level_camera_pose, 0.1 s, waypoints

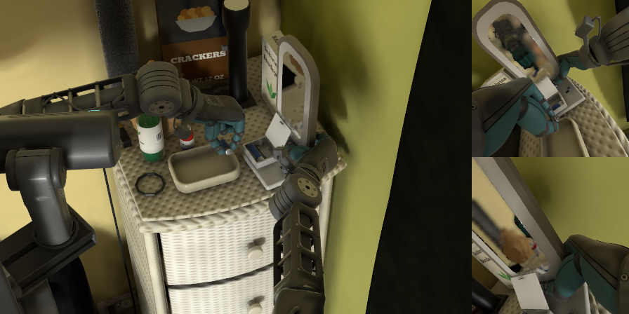R 108 1127 1080, -36 42 84, 91 -3 40, 18, tips 13 29 122, 17 61 125, 4 62 124, -13 62 120. L -35 1096 1034, 6 100 4, -89 7 -45, 2, tips 15 -34 124, 16 -57 126, 7 -45 63, -10 -43 57. Base. Camera 1171, -1 74 68, 100 2 0
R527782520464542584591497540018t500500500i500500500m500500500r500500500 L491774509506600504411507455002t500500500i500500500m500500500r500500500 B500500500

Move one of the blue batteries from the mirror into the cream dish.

R526784519463543583591500540004t509533486i502477490m501489496r500498500 L481777505509599505411510455000t501486496i502515494r500500499
